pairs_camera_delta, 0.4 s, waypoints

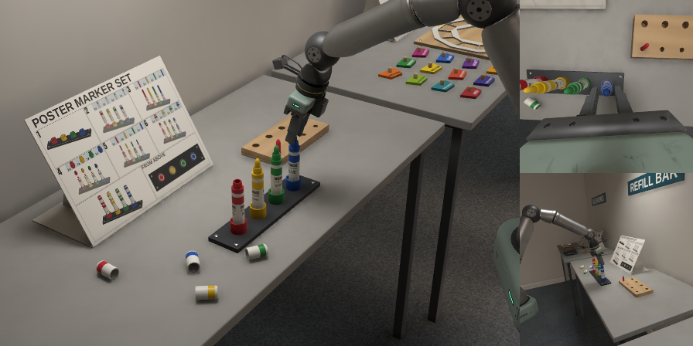R 79 -89 1685, -24 75 61, 48 -46 75, 30. Base. Camera 1712, -1 -86 -51

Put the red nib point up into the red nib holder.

position x=-1 y=-31 z=-10 rotation rx=+0.0 ry=+1.3 rz=+0.7 grip=+4 | base forward=+0 left=+0 turn_left=+0.0
